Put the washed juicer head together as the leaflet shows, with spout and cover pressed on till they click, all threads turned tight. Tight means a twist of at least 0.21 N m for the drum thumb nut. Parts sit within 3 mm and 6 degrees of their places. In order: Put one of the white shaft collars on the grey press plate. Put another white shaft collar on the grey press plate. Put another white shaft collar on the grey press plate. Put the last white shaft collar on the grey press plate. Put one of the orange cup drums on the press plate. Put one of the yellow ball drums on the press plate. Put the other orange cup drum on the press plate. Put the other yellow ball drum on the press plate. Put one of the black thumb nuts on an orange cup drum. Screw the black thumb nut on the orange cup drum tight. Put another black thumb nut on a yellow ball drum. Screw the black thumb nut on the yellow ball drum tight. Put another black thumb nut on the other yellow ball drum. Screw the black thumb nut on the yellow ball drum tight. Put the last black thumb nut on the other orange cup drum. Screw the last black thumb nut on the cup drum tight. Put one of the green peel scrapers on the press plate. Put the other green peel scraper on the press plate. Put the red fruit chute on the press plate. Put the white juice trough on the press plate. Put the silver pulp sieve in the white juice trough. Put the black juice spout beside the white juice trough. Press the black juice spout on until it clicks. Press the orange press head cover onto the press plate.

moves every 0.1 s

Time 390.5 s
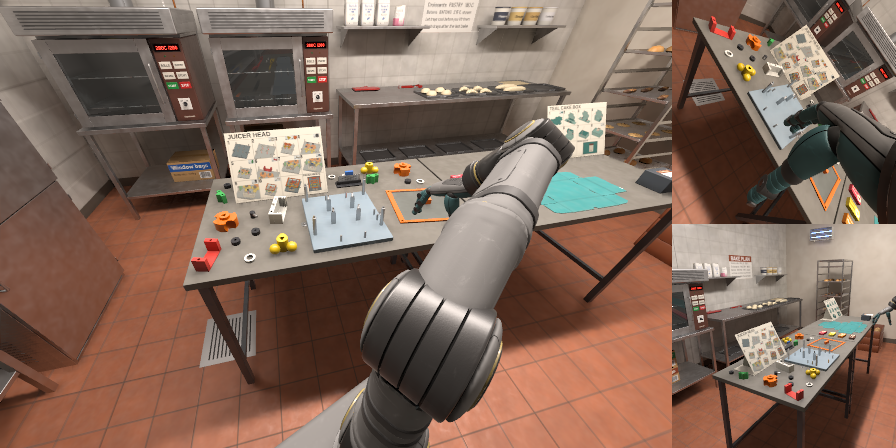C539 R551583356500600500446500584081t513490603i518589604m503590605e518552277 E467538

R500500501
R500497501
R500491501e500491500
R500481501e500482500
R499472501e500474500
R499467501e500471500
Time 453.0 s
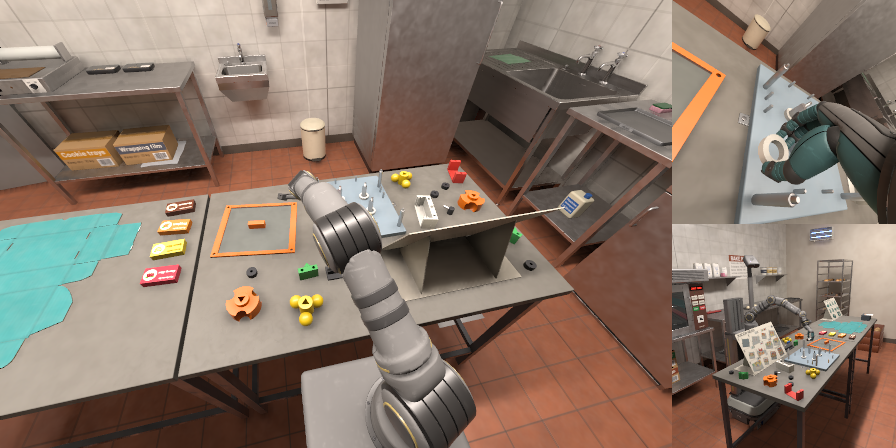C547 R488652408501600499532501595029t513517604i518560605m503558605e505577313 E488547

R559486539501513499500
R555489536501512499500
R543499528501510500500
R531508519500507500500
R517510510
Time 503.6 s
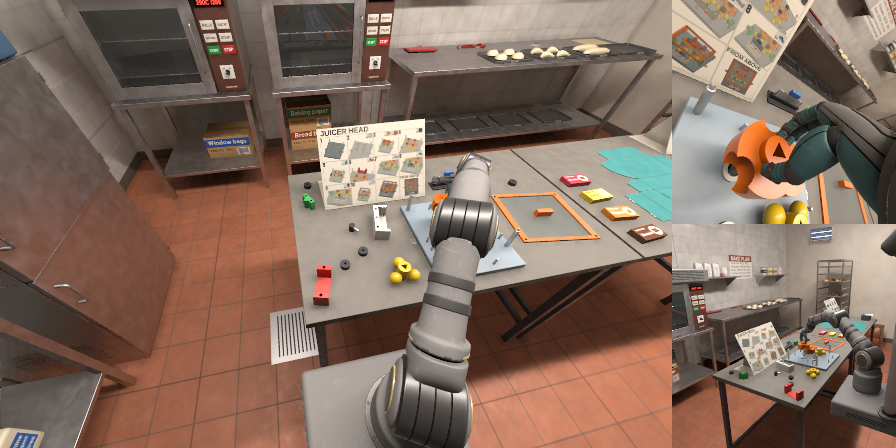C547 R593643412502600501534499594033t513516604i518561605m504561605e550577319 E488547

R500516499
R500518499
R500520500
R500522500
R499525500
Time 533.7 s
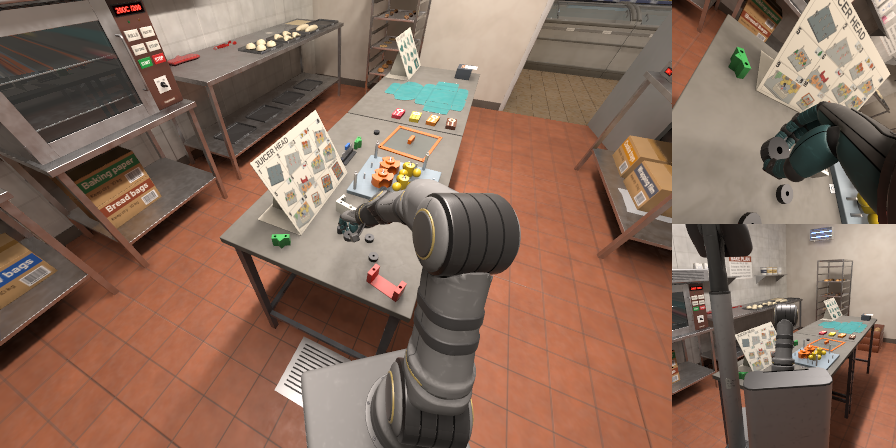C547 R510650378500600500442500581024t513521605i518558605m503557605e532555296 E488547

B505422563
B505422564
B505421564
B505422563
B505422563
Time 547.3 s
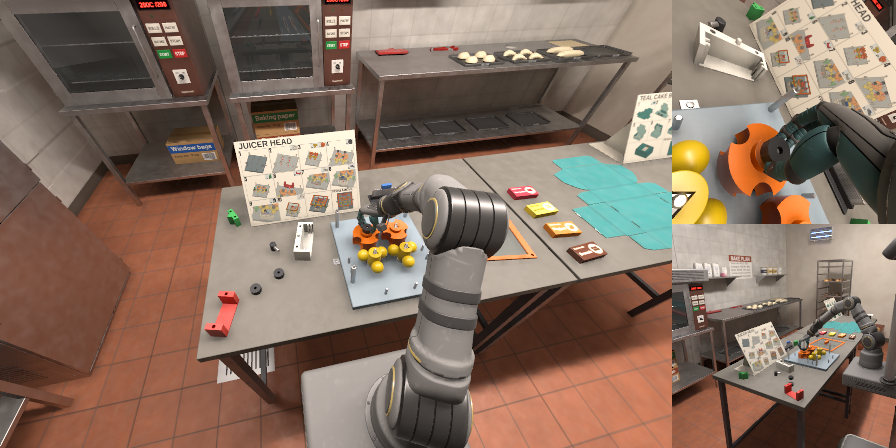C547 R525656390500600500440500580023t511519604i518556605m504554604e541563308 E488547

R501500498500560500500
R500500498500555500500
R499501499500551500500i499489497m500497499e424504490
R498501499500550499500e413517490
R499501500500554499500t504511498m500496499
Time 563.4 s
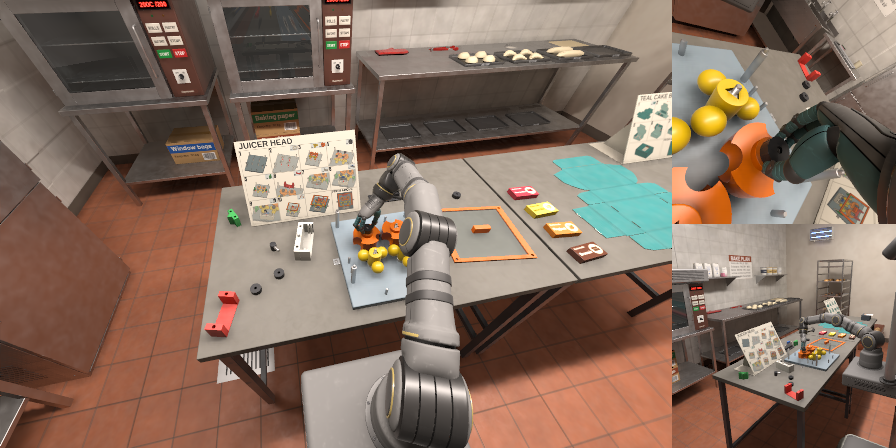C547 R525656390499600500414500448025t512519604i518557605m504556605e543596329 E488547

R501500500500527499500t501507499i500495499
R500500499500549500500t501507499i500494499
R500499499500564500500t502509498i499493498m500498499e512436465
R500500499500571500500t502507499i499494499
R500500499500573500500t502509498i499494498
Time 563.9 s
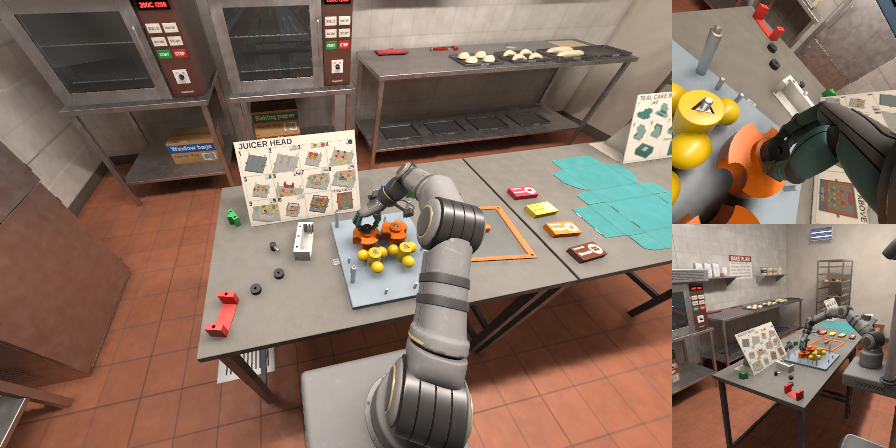C547 R525656390500600500400500504025t512518604i518556605m504555604e547579320 E488547

R500500499500574500500t502512498
R500500499500574500500t503513497i500493498
R500500499500572500500
R500500499500569500500
R499501498500565500500
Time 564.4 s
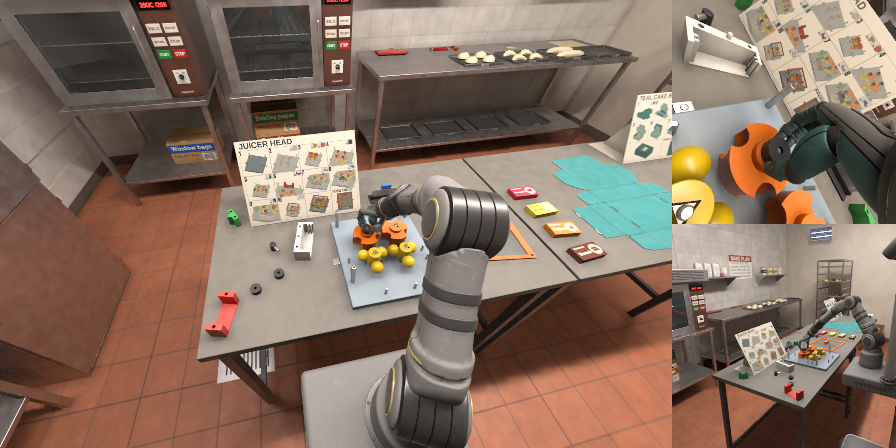C547 R525657390501600499448501585024t511520604i518557605m503556604e540563307 E488547

R499501499500558500500
R498501499501552500500e430499489
R498500500501547500500t504510498i499490497m500496499
R499501500500549500500e411524490
R499501501500555499500t504509498i499491498
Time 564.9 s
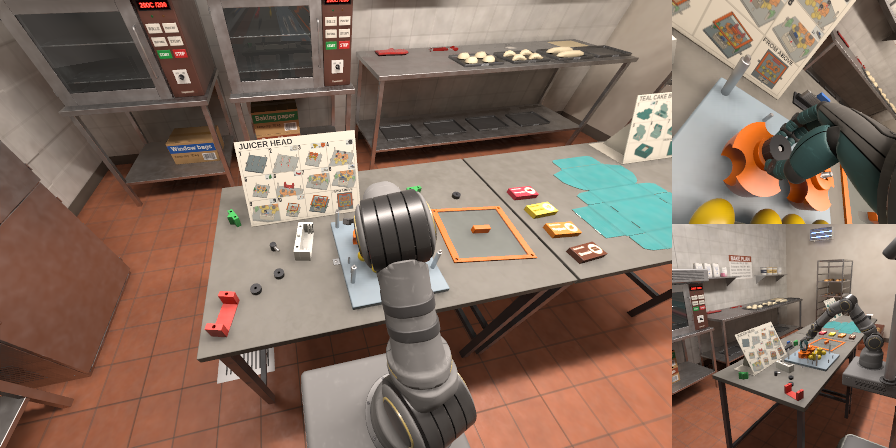C547 R526657390498600499518502598023t512521604i518558605m503557604e515562303 E488547

R499499501500562498500
R498498502500567497500t501510498m500498500e412578495
R497498502500571497500
R497498502500572497500
R498499501500573497500
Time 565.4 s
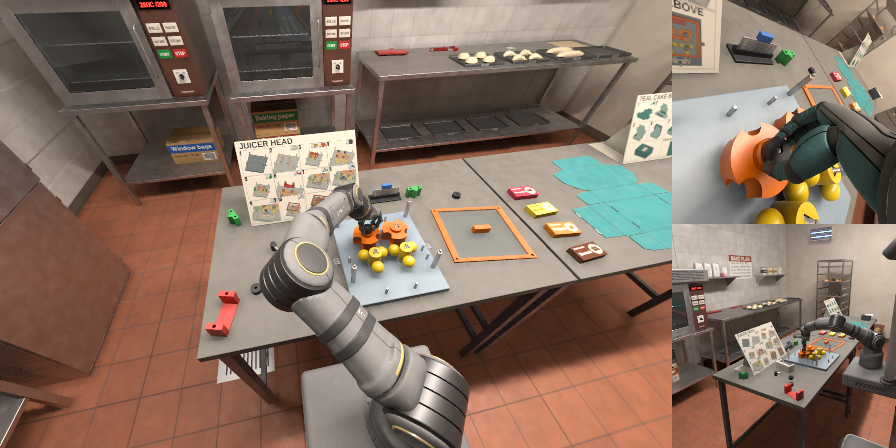C547 R526656390497600499588503548024t511520604i518557605m503556605e485587303 E488547

R498499501499573497500t504512497i499493498
R499499501499574497500
R499500501498574498500
R500500500498564498500
R500499499498542499500t507510498m501495498
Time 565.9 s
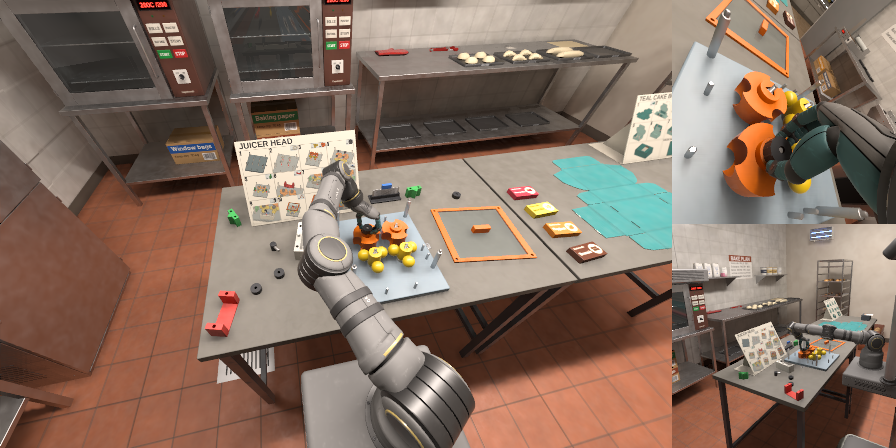C547 R526656391499600501589502454024t510521604i517558605m503558605e498604322 E488547

R500499499498522499500
R500499499
hold
hold
hold
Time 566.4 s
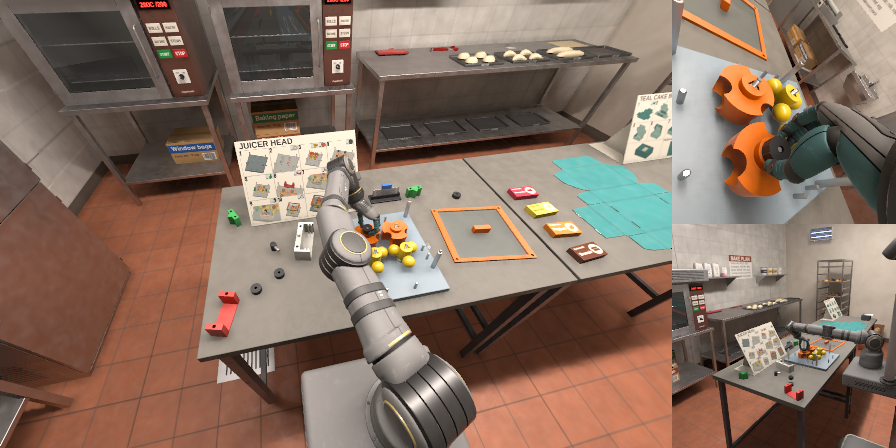C547 R526656390500600500578501437024t512521604i517558605m503557605e505606326 E488547

Rt503506499i500495499m500498499
R501500500t500501500i500499500m500499500
Rt500499500i500501500m500501500
Rt500499500i500502500m500502500
Rt501498500i500502500m500503500
Rt501498500i500503500m500503500
Rt501498500i500502500
hold
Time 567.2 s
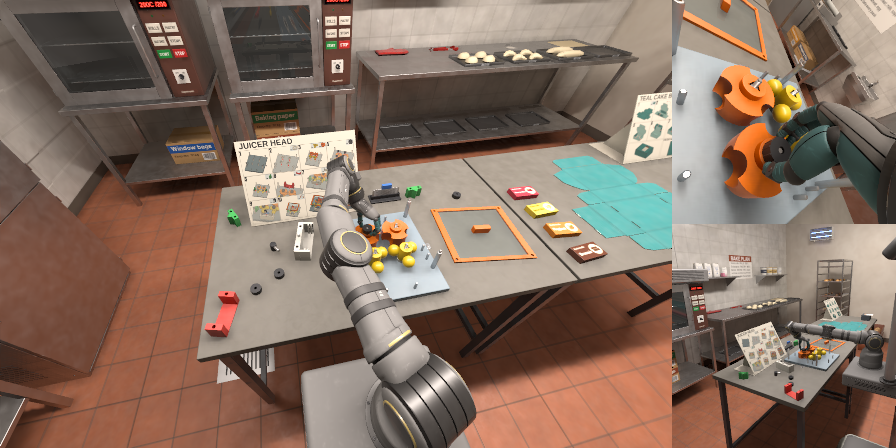C547 R526657390500600500578500438032t512517604i517562605m503561605e505606326 E488547

Rm500502500
hold
R500500500500490500500t501499500i500501500
R500500501500470500500
R499499500500450500500e444482459
R500499499500437500500
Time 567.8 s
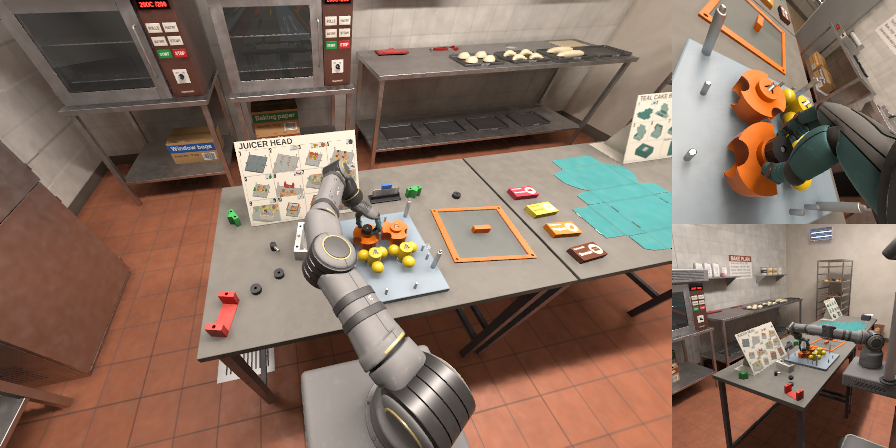C547 R526657390499600500594501465034t513516604i517563605m503563605e497604321 E488547

R500498498500431499500
R501498498501428499500
R501499498501428499500
R501500498501428499500
R501501498500429499500
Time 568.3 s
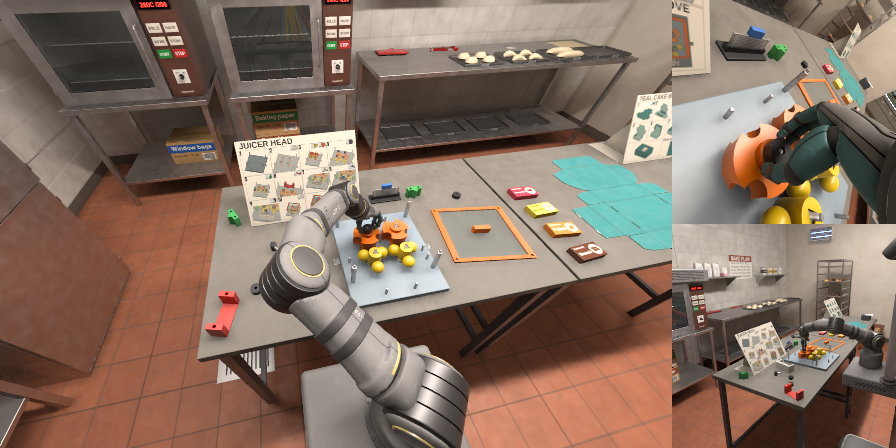C547 R526657390498600499582502557034t513516604i517563605m503563605e485588303 E488547

R501502498500430499500
R500501498501433499500
R499498500502440500500e594443506
R498495501503446500500e593461507
R499493502503449500500i500497500m501499500e587477506
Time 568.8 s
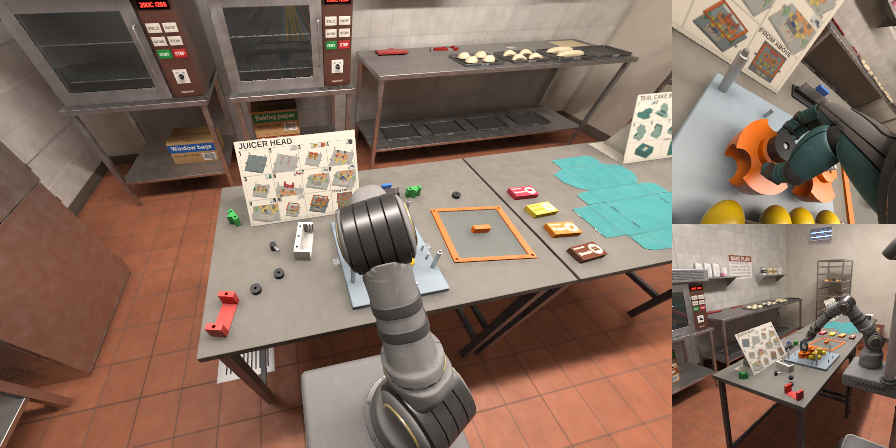C547 R525658389500600498513502599036t513516604i517565605m503564605e513563303 E488547

R500493502502449500500e580489507
R500493502502446500500i500496500e571499508
R500494502502441501500
R501495502501435502500
R502497502501431503500
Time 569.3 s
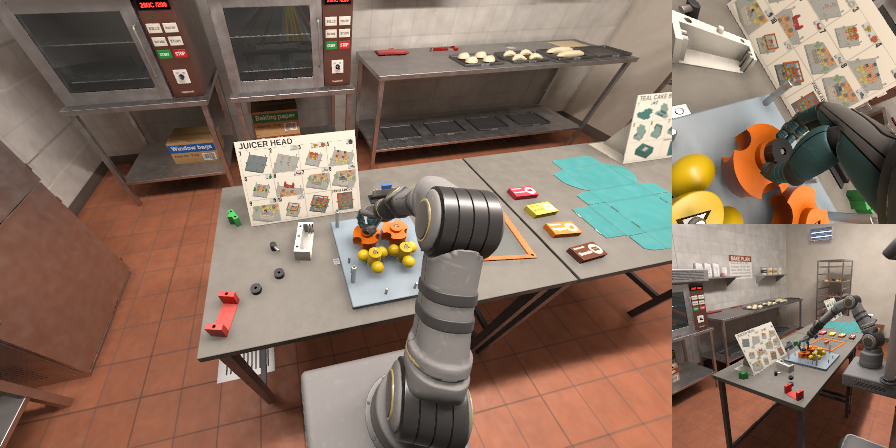C547 R525657390502600500440502580034t513516604i517562605m504563605e539562307 E488547

R502498501500429503500i500498500m500499500
R503500500499429502500t500506501i500494500m500495500
R503500500499430501500t500500501
R504501499499444501500t500499500i500494500m500495500
Ri500498500m500495500
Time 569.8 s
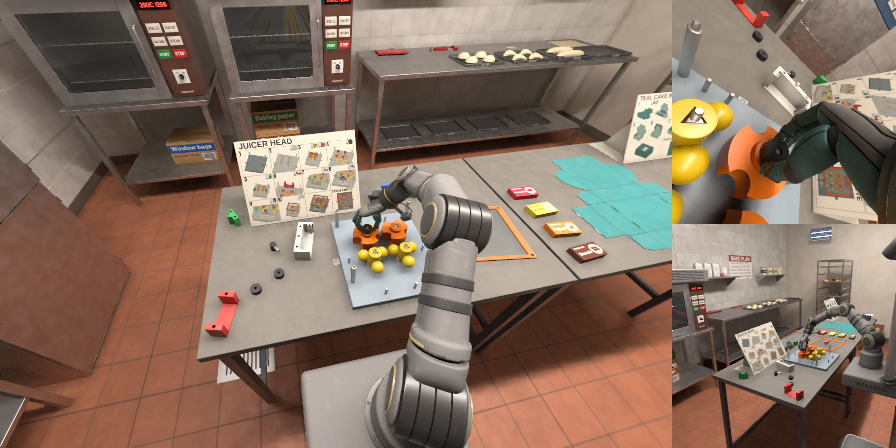C547 R525656390500600500400500503029t513515605i517557606m504558605e547577319 E488547

R503501499499484500500t500510498i500494498m500498499
Rt501521495i500487496m500496498
Rt502528492i499482494m500494497
R501500499500501500500i499482494m500492497
R500500500500516500500t502526492i499480493m500491497
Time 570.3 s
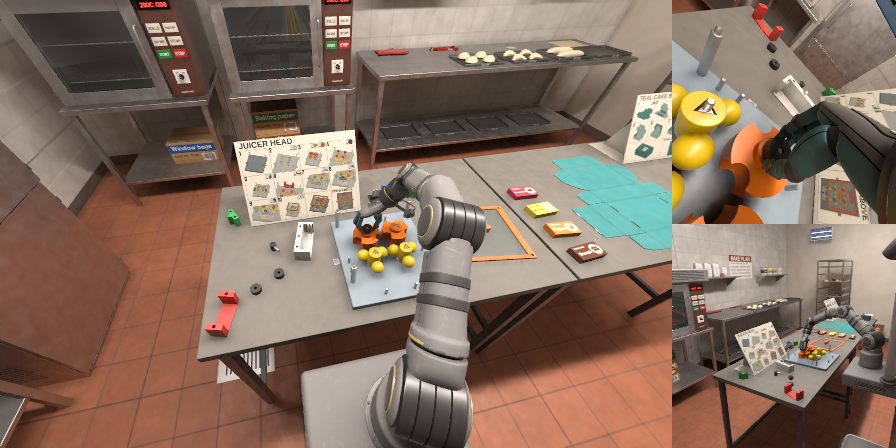C547 R526657390500600500400500496023t513520604i517556605m503556605e547581322 E488547

R499500500500538500500t502525491
R500500501500558500500t502527491
R500500501500569500500t502528489i499480492
R500500501500574500500t502528490i499481493
R501500500500575500500t503531488i499480492m500491497
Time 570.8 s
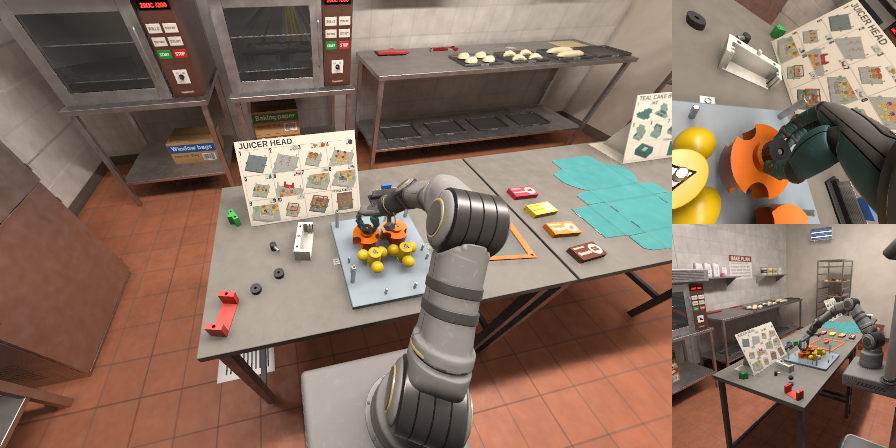C547 R525657390500600499426500568023t512519604i518555605m503555605e545567312 E488547

R501500500500569500500i499480492
R502500500500561500500t506531487m500491496
R502501500500554499500t507531488m501490496
R501501500500549499500t508530488m501488495
R501501500501547499500e422508491
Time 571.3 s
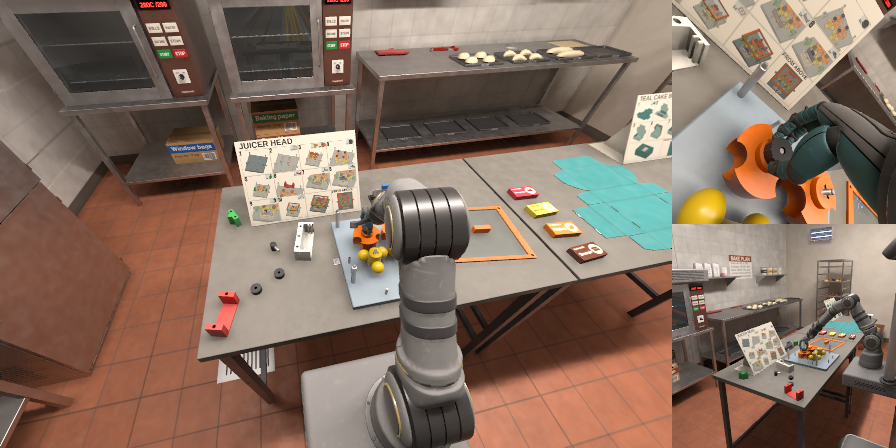C547 R525657390499600498497502600021t507522603i521554605m504558605e528560304 E488547

R502501500501547499500t511529489i496480492
R503501500501547499500
R503500501500547498500t514529489m499486495
R503499500500547498500t509529488m499488496
R503498500500540498500
